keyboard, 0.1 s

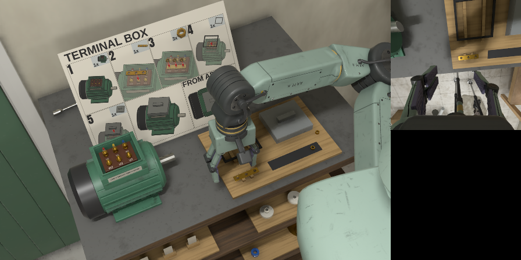R 12 886 593, 0 100 0, 96 0 30, 78. Base. Camera 1855, -6 78 62, 100 8 0

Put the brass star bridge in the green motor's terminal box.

> d6 f7 w9 q2
